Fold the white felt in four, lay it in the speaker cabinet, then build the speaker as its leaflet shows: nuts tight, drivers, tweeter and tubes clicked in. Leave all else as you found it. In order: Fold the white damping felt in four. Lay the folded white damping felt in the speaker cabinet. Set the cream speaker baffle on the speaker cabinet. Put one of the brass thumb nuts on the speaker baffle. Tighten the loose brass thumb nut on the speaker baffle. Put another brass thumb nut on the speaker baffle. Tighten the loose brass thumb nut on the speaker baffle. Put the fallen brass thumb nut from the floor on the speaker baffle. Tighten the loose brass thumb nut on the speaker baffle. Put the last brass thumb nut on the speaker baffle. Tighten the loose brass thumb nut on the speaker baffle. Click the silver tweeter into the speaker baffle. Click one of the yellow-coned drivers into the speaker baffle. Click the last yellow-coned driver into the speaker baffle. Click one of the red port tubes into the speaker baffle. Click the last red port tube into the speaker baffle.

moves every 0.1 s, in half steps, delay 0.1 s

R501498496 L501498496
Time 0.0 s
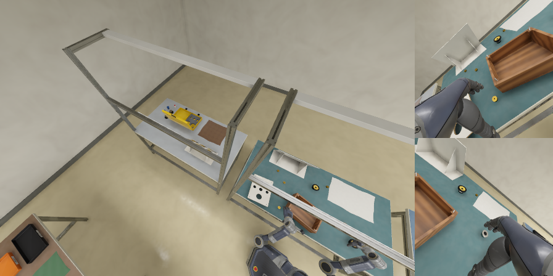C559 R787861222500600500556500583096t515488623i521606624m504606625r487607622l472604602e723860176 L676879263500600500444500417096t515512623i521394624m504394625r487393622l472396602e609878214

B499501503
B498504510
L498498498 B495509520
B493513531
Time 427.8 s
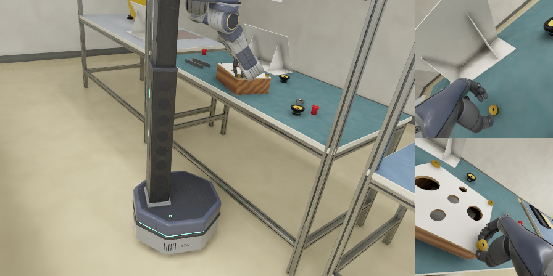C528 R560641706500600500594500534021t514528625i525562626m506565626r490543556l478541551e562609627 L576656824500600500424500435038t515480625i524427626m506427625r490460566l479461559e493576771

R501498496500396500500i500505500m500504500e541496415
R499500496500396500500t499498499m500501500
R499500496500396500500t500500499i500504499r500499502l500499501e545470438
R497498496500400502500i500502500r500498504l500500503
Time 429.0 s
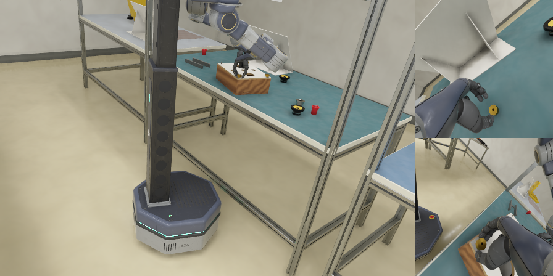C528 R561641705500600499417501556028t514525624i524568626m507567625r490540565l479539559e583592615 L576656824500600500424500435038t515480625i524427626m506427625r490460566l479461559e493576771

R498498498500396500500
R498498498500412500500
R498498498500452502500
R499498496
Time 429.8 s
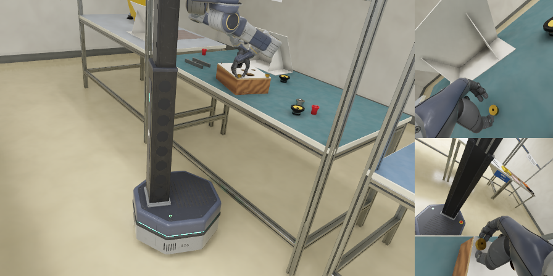C528 R561641705499600500401499489028t514525624i524568626m507567625r490540566l478539560e579582637 L576656824500600500424500435038t515480625i524427626m506427625r490460566l479461559e493576771

R498500498
hold
R499500496
hold
hold
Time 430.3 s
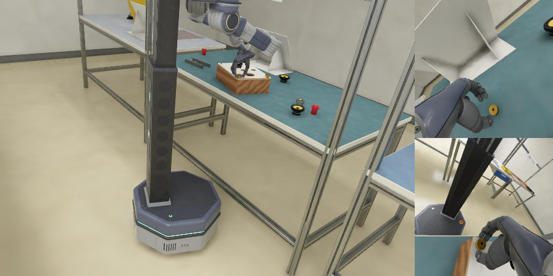C528 R560641706500600500401500489028t514525624i524568626m507567625r490540566l478539560e578582637 L576656824500600500424500435038t515480625i524427626m506427625r490460566l479461559e493576771

Rt501502501i500496500m500497500
Rt501504501i500494500m500495500
Rt500505500i500494500m500495500
Rt500506500i500499500m500494500
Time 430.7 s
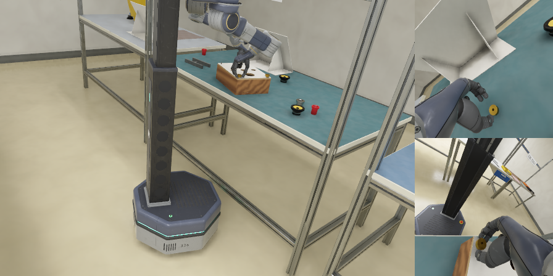C528 R560641706500600500401500489022t515527625i524566626m507564626r490540566l478539560e578582637 L576656824500600500424500435038t515480625i524427626m506427625r490460566l479461559e493576771

Rt500504499i500496499m500498499
Rt501510497i499493498m500496498r500500499l500500499
Rt501514496i499491497m499495497r500500497l501500497
Rt501513496
Ri499491497m500494497r500500497l501501497
Rt501513497m500494498r500500497l501501497
Ri498490498
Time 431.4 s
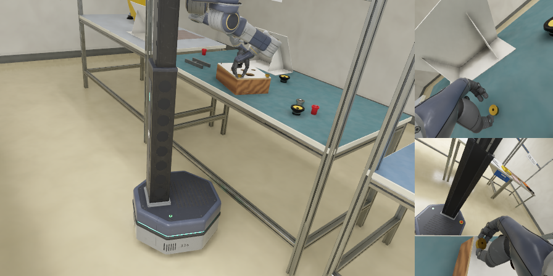C528 R560641706500600500401500490018t515530624i524564626m506562625r490540563l479539557e578582637 L576656824500600500424500435038t515480625i524427626m506427625r490460566l479461559e493576771

Rt501514496r500500497l500500498
R497498496500502500500r500500497l500500498
R497500496500534498500i498490497l500500498
R500500498500576498500t502515496r499501498l500501498e528528423
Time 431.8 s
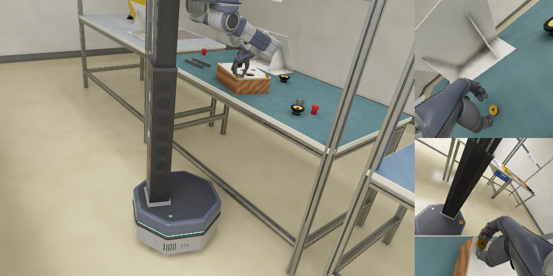C528 R560641706500600500400500490018t515530625i524564626m506562625r491540559l479540554e579582637 L576656824500600500424500435038t515480625i524427626m506427625r490460566l479461559e493576771

R499500496502598500500t503516495m500494497
R499500496502602500500t504518494i498489496m500493497r499501499
R498498498502602500500r500501499l500501499e507532411
R498500498500600500500
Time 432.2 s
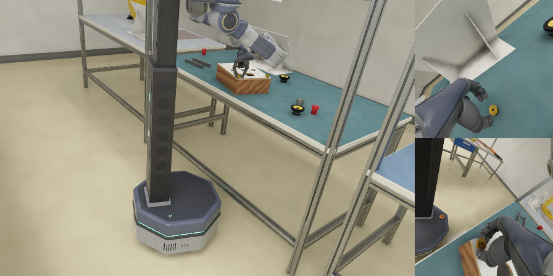C528 R561641705501600499415501553017t513530624i524564626m506561625r490541557l479541552e583590618 L576656824500600500424500435038t515480625i524427626m506427625r490460566l479461559e493576771

R497498496500596502500t505518495r500501499e479546441
R495498497502592500500
R496498499502592500500
R496498499500592500500
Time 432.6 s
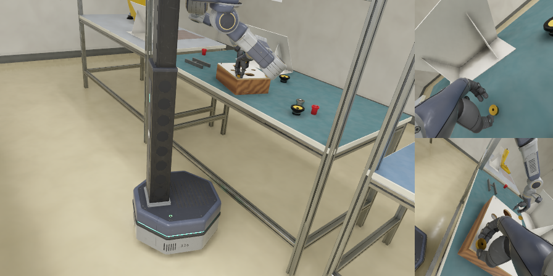C528 R561642705500600500472500596017t513530624i524563625m506561625r490542556l478542551e580599605 L576656824500600500424500435038t515480625i524427626m506427625r490460566l479461559e493576771

R496498499500596500500
R496498501500600500500
R496498501500602500500t507519494i498490497m500494498r500501499
R496498501500604498500e462516577
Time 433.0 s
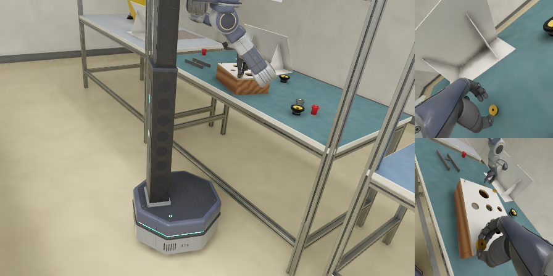C528 R561641705499600500541500591017t513529625i524562625m506561625r490542556l478542551e571608607 L576656824500600500424500435038t515480625i524427626m506427625r490460566l479461559e493576771

R496498501498604498500
R498498500498604498500
R498498500500592498500e465486584
R496498501500554498500
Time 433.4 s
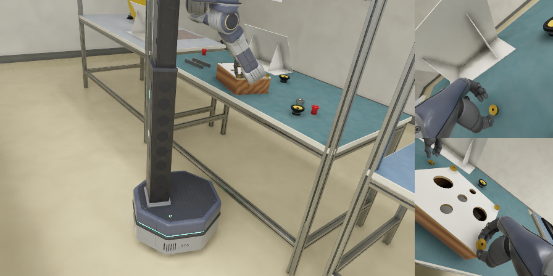C528 R561641705499600500593501536018t513529625i524562625m506560625r490543556l478542551e562610624 L576656824500600500424500435038t515480625i524427626m506427625r490460566l479461559e493576771

hold
Rt508519494
hold
Rt506513497i499494498m500496498
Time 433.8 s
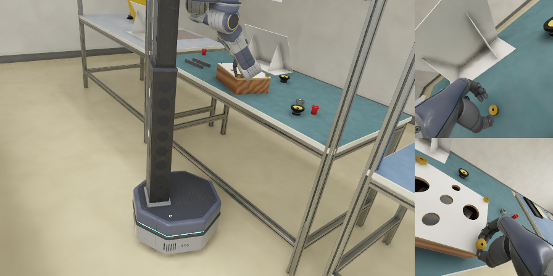C528 R560641705500600501599500513017t513529624i524562625m506561625r490543556l478542551e560609630 L576656824500600500424500435038t515480625i524427626m506427625r490460566l479461559e493576771

R498498502t501503500i500498500m500499500
R497498505498486500500t499499500i500501500m500501500
R496500503498446500500t500498500i500502500m500503500
R496500501500412500500t501497500i500504500m500503500e535508428
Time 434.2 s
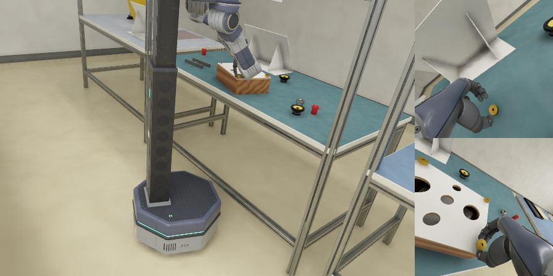C528 R560641706500600500599500517020t512527625i524563626m506562626r490543556l478542551e560609629 L576656824500600500424500435038t515480625i524427626m506427625r490460566l479461559e493576771

R497500496500398500500t501497500i500504500m500503500
R499500494498396500500i500503500m500502500
R499500494498396500500t499498499e542482431
R499500496500398500500t500500499m500502500r500499502l500499501
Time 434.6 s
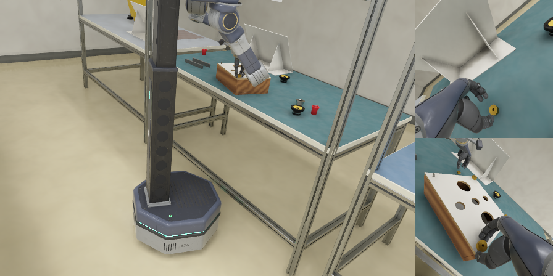C528 R560641706500600500564500577028t513524625i524567626m506566626r490543556l478542551e567610613 L576656824500600500424500435038t515480625i524427626m506427625r490460566l479461559e493576771

R500500498500400500500t501502500r500497503l501497503
R500500498500400502500r500498506l500498505
R499500496500402502500t502502500r500499504
R502500498500406502500t501501500r500500503l500500502
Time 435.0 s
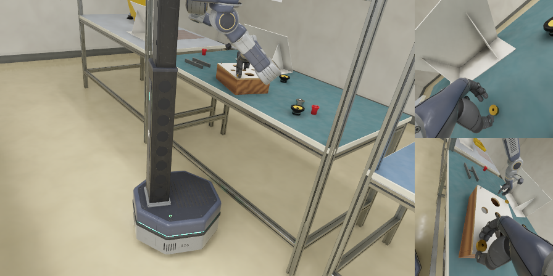C528 R560642706501600499493501600028t514524625i524568626m506568626r490540559l479539554e578602605 L576656824500600500424500435038t515480625i524427626m506427625r490460566l479461559e493576771

R500498498500404502500r500500502l501500502
R500496498500402502500r500500502
R498496500500400502500r500500502
R498498500500398500500r500500502l500500502
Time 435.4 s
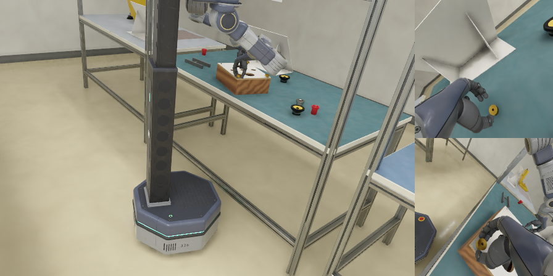C528 R560642706501600500429501571027t515525625i524568626m506568626r490540563l479539557e583594613 L576656824500600500424500435038t515480625i524427626m506427625r490460566l479461559e493576771

R498498498500396500500r500500502e486450607
R497498496500398500500r500500502l500500502
R498496498500432500500
R498496498500474500500
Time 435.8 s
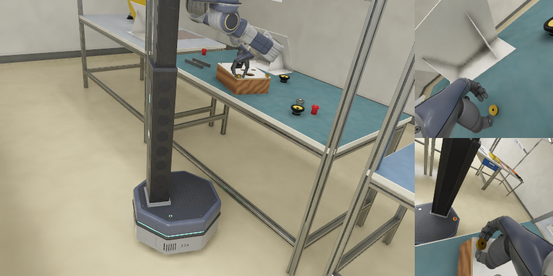C528 R560642706500600500400500501027t515525625i524568626m506568626r490540565l479539559e580584634 L576656824500600500424500435038t515480625i524427626m506427625r490460566l479461559e493576771

hold
R501500494500500500500
R499500496
Rt500503500i500497500m500497500
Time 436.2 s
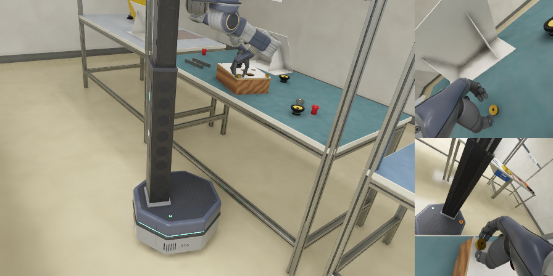C528 R560641706500600500401500489027t515525625i524568626m506568626r490540566l479539559e578583637 L576656824500600500424500435038t515480625i524427626m506427625r490460566l479461559e493576771

Rt500506500i500494500m500494500
hold
Rt500501500i500494500m500494500
Ri500499499m500494499
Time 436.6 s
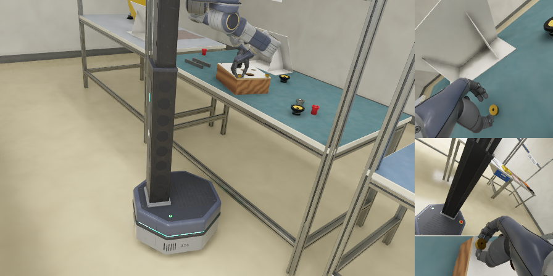C528 R560641706500600500401500489020t515528625i524564626m506563626r490540566l479539559e578583638 L576656824500600500424500435038t515480625i524427626m506427625r490460566l479461559e493576771

Rt501505499i499496499m500498499
Rt501513497i499494498m500496498r500500499l500500499
Rt502519495i498491498m499494497r500500497l501500497
Rt501515496i499492498m500494497
Rt502513496r500500497
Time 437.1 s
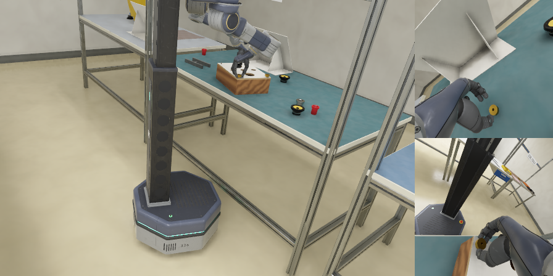C528 R560641706500600500401500490018t514530625i524564626m506561626r490540564l479539558e578583638 L576656824500600500424500435038t515480625i524427626m506427625r490460566l479461559e493576771

R497498496500498500500r500500497l501500497
hold
R499498496500504500500r500500497
R499498496500536500500r500500497l500500498
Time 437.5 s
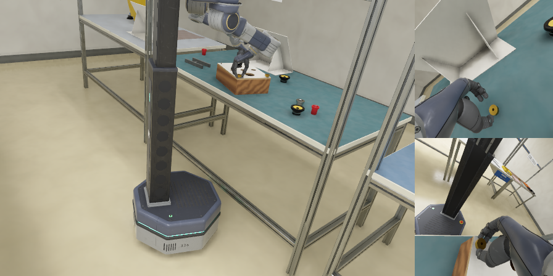C528 R560641706500600500401500489018t515530624i524563626m507561625r490540561l480539555e578583638 L576656824500600500424500435038t515480625i524427626m506427625r490460566l479461559e493576771

R499500496502578498500e530530421
R499500496502600498500t502515496i498491497r500501498l500501498
R499498494500604500500t502517495i498490497m499493497
R497498496500602502500t503518495m499492497r499501499l500501499e506536411
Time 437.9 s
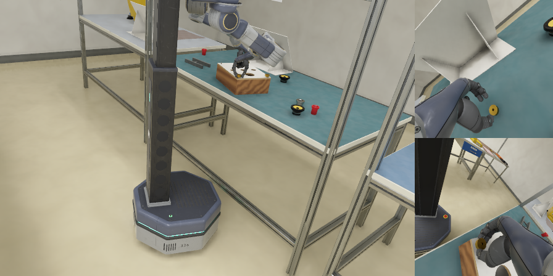C528 R560642706501600499411501545018t514530624i524563626m507562625r491540558l479540552e582588623 L576656824500600500424500435038t515480625i524427626m506427625r490460566l479461559e493576771

R495500497502600500500t505518495r499501499l500501499e490542425
R497500496502598500500e475552442
R495500497500596500500r500501499l500501499
R496498499500596500500
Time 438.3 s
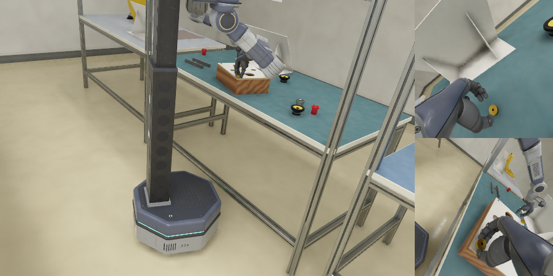C528 R561642706500600500466500594017t514530624i524563626m506561625r490541557l479541551e581598607 L576656824500600500424500435038t515480625i524427626m506427625r490460566l479461559e493576771

R496498499502596498500
R494498499500596498500r500501499
R494498501500600500500
R494498501500604498500
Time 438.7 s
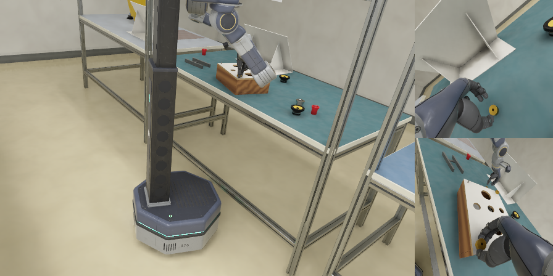C528 R561641705499600499537501593017t513529625i524562626m506561625r490542556l478541551e572607606 L576656824500600500424500435038t515480625i524427626m506427625r490460566l479461559e493576771

R494498501500606498500e460510579
R496498501500604498500
R496498503500604498500t507519494
R496498503500588498500e467484586
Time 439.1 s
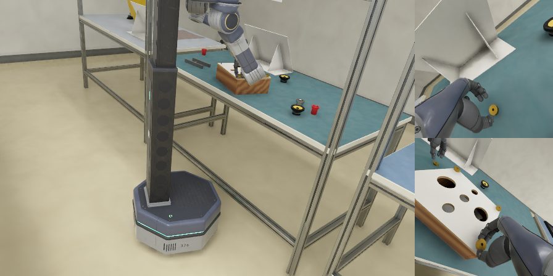C528 R560642705499600500592501540017t512529625i524562626m506561625r490543556l478541551e563611620 L576656824500600500424500435038t515480625i524427626m506427625r490460566l479461559e493576771

R496498503499548496500
hold
R498498500500502500500
hold
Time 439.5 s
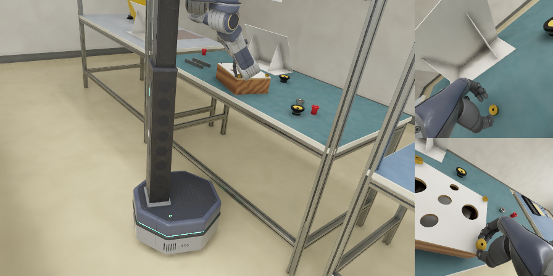C528 R560642705500600500600500509017t513529624i524562626m506561625r490543556l478541551e559609631 L576656824500600500424500435038t515480625i524427626m506427625r490460566l479461559e493576771

R496498503t504512497i499495498m500496498
Rt500502500i500499500m500499500
R499498504500482500500t500499500i500501500m500501500
R498498502500440500500t500497500i500502500m500502500
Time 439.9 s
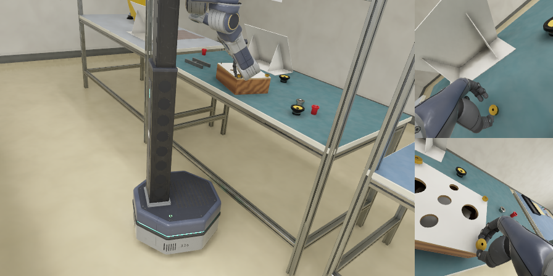C528 R560641706500600500599500510019t512528625i524563626m506562626r490543556l478541551e559609631 L576656824500600500424500435038t515480625i524427626m506427625r490460566l479461559e493576771

R498500500498408498500t501497500i500504500m500503500e535510426
R497500496500396498500t501497500i500505500m500505500r500499501l500499501
R497500496500394500500t502498500r500497503l501497503e537498418
R497498496500394500500t502499499r500498506l500498505
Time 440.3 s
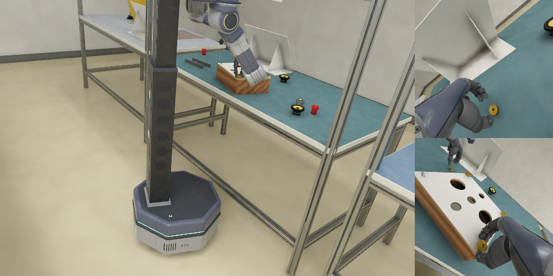C528 R560642706500600500572500570028t513524625i524567626m506566626r490542556l478541551e564611617 L576656824500600500424500435038t515480625i524427626m506427625r490460566l479461559e493576771

R499498496500396500500t502502500e547470446
R500500498500398500500t501502500r500500503l500500503
R500500498500400500500r500500502l500501503
R499500496500402502500r500500502
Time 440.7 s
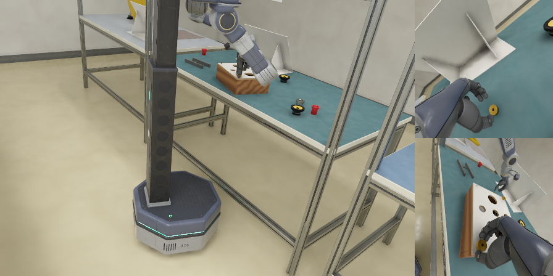C528 R560642706501600499502501600028t515525625i524568626m506568626r490540562l478539556e574606605 L576656824500600500424500435038t515480625i524427626m506427625r490460566l479461559e493576771

R502500498500404502500r500500502l501500502
R500498500500404502500r500500502
R500498498500402502500r500500502l500500501
R498498498500398500500r500500502l500500501
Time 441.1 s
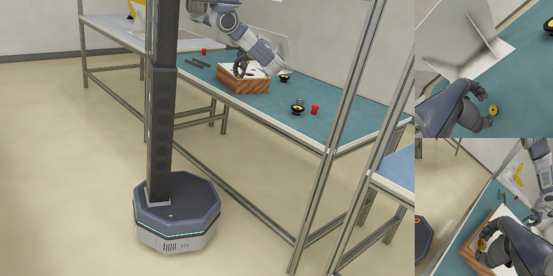C528 R560642706501600500435501576028t515525625i524568626m506568626r490540564l479539559e582596610 L576656824500600500424500435038t515480625i524427626m506427625r490460566l479461559e493576771

R498498498500396500500
R498498498500394500500e484448609
R498498498500400500500
R498496498500436500500
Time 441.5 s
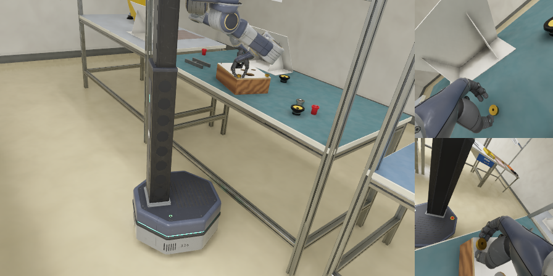C528 R560642706500600500400500509028t515525625i524568626m506568626r490540566l479539559e581587629 L576656824500600500424500435038t515480625i524427626m506427625r490460566l479461559e493576771

R497496496500476500500
hold
R501500496
hold
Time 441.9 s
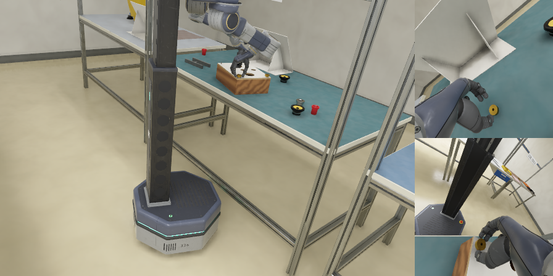C528 R560641706500600500401500489028t515525625i524568626m506568626r490540566l479539559e578583638 L576656824500600500424500435038t515480625i524427626m506427625r490460566l479461559e493576771

R498500498500500500500t500505500i500495500m500496500
R498498498t500506500i500494500m500494500
Rt500506500i500493500m500494500
Rt500501499i500498499m500494499
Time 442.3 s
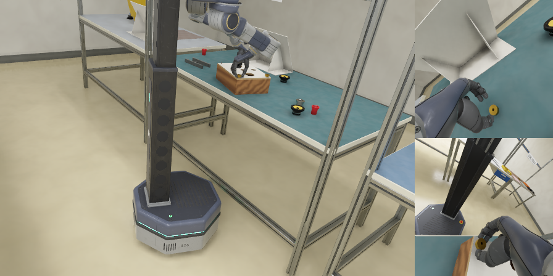C528 R560641706500600500401500489021t515528625i524565626m506564626r490540566l479539559e578583638 L576656824500600500424500435038t515480625i524427626m506427625r490460566l479461559e493576771

Rt500503499i499496499m500498499
Rt500509497i499494498m500497498r500500499
Rt501516496i498491498m500494497r500500497l500500497
Rt502521494i498489497m500492497l501500497
Rr500500497
Rt502519495r500500497l501501498
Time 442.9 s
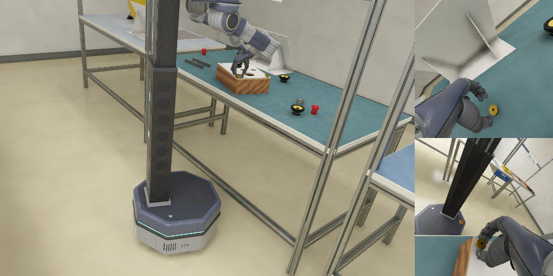C528 R560641706500600500401500489018t515530624i524564626m506562625r490540563l479539557e578583638 L576656824500600500424500435038t515480625i524427626m506427625r490460566l479461559e493576771

Rm499492496l501500498
Rr500500497l500500498
R499500496500504500500r500500497l500500498
R499500496500540500500
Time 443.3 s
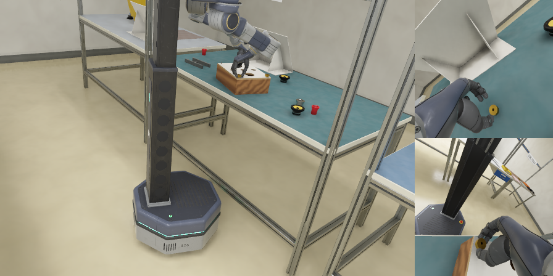C528 R560641706500600500401500489017t514530625i524564626m506561625r491540561l479540555e578583638 L576656824500600500424500435038t515480625i524427626m506427625r490460566l479461559e493576771

R499500496500580498500t503518494m500492497r500501498l500501498e529532419
R499500496502600500500
R499500496502604500500
R497500496502602500500i498489496r499501499l500501499
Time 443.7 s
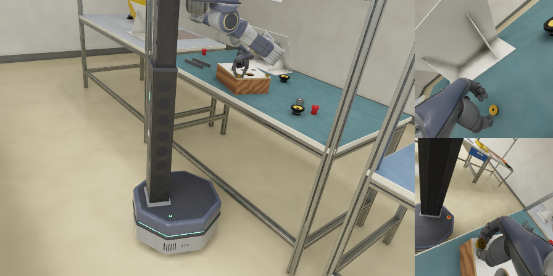C528 R560642706501600499407501538017t514530625i524563626m506562625r491541558l479541553e582589623 L576656824500600500424500435038t515480625i524427626m506427625r490460566l479461559e493576771

R498500498500600500500e498530427
R496500499500596500500
R496500499500592500500t504519494r500501499l500501499
R496498499502592500500
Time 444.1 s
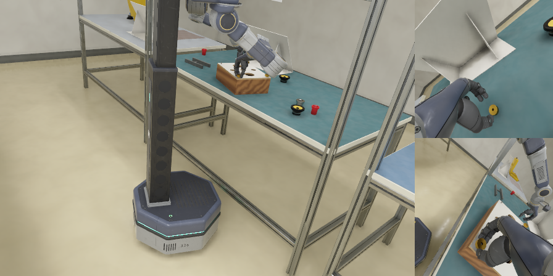C528 R560642706501600499458501591017t514530625i524563625m506561625r490541557l478542552e582597607 L576656824500600500424500435038t515480625i524427626m506427625r490460566l479461559e493576771

R496498499502594500500
R496498499502596500500
R496498501500600500500
R496498501500604500500e455526564
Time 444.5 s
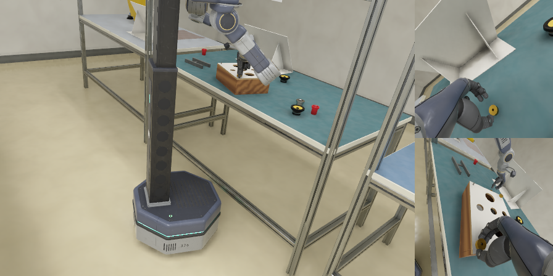C528 R560642706500600500527500596017t514529625i524563625m506561625r490542556l478542551e574606606 L576656824500600500424500435038t515480625i524427626m506427625r490460566l479461559e493576771

R496498501500606498500
R496498503500604498500
R496498503500604498500e461492595
R496498501500588498500
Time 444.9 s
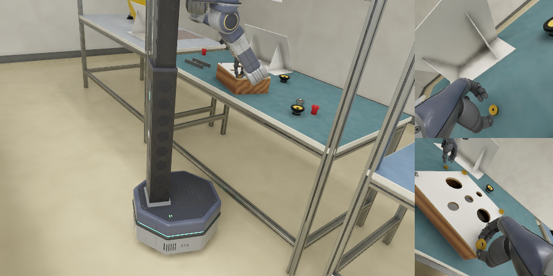C528 R560642706499600500587500550018t513529625i523562625m506561625r490542556l478542551e564610621 L576656824500600500424500435038t515480625i524427626m506427625r490460566l479461559e493576771

R498498500500550498500
Rt507520494i499491498m500493497r500501499
hold
hold
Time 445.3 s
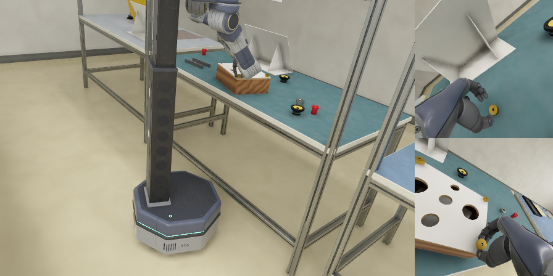C528 R560642706500600501599500510017t513529625i524562625m506561625r490542556l478542551e560609631 L576656824500600500424500435038t515480625i524427626m506427625r490460566l479461559e493576771

R498498502498498500500t504512497i499494498m500496498
R499498504498490500500t500502500i500499500m500499500
R498498502500456500500t499499500i500501500m500501500
R498500502500416500500t500498500i500503500m500503500e536506434
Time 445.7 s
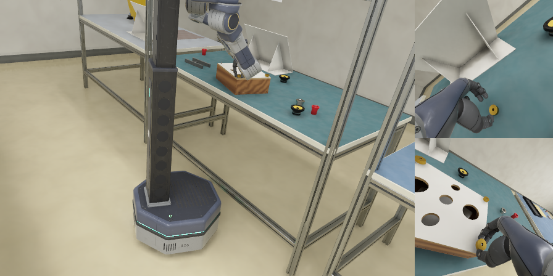C528 R560641706500600500599500513019t513528625i524562626m506561625r490543556l478542551e560609631 L576656824500600500424500435038t515480625i524427626m506427625r490460566l479461559e493576771

R498500498498398500500t500498499i500504499m500504499
R497500494498396500500t500497500i500505500m500503500e539496417
R497500494500396500500t500498499m500503500
R499500496500396500500e545472438
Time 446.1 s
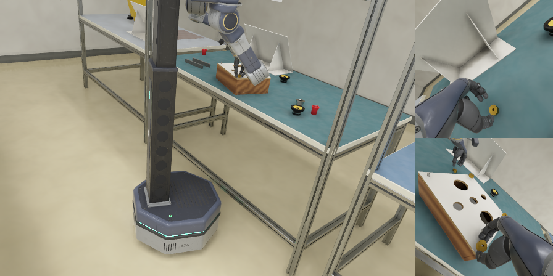C528 R560641706500600499568501573026t513524625i524566625m506565625r490543556l478542551e568609615 L576656824500600500424500435038t515480625i524427626m506427625r490460566l479461559e493576771

R500500498500400500500t501501500r500498504l500499501
R500500498500404502500m500501500l501497503
R499500496500406502500t502502500r500498507l501498506
R501498496500408502500l500499504
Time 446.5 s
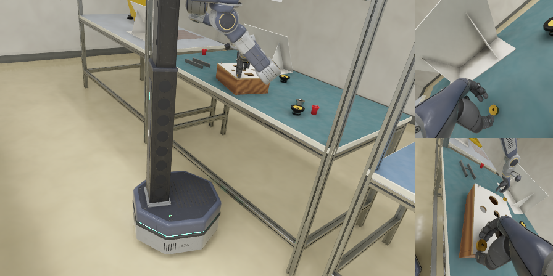C528 R560642706501600499500501600029t514524624i524568626m506567625r490541558l478541552e578602605 L576656824500600500424500435038t515480625i524427626m506427625r490460566l479461559e493576771

R502498498500408502500t501501500r500500504l500500502
R498498500500406502500r500500502l500500502
R498498498500404502500r500500502
R498498498500400500500r500500502
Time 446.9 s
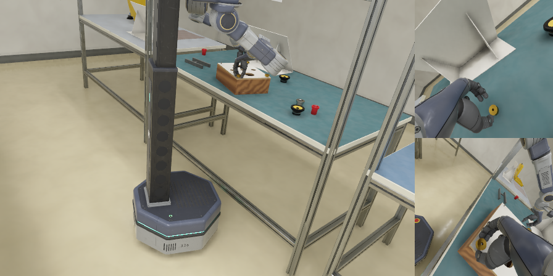C528 R560642706501600499436501577028t515525624i524568626m506568625r490540564l478540556e583594611 L576656824500600500424500435038t515480625i524427626m506427625r490460566l479461559e493576771

R498498498500396500500l500500501e489454602
R498498498500396500500l500500501
R498496498500412502500
R498496498500452502500
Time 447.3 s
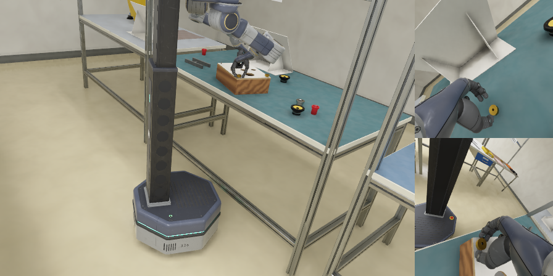C528 R560642706501600500401501511028t515525624i524568626m506568625r490540565l478540558e581585632 L576656824500600500424500435038t515480625i524427626m506427625r490460566l479461559e493576771

Rl501499501
hold
hold
R497500496
